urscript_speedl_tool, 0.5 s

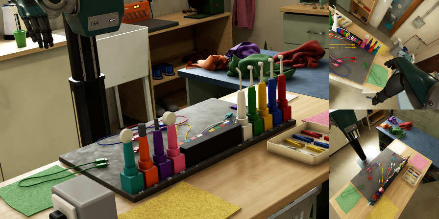R -409 316 1591, 0 100 0, 55 0 -84, 96, tips 15 -12 123, 21 106 124, 4 106 125, -13 107 122, -28 104 102. Base. Camera 710, -3 34 94, 100 8 0

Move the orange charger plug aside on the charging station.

speedl(in_tool([0.001, 0.000, 0.000, 0.00, 0.00, 0.00]), a=5)
rq_move(0)
set_thumb([0.000, 0.000, 0.000])
set_index([0.000, 0.000, 0.000])
set_middle([0.000, 0.000, 0.000])
set_ring([0.000, 0.000, 0.000])
set_little([0.000, 0.000, 0.000])
set_base([-0.046, -0.017, 0.431])
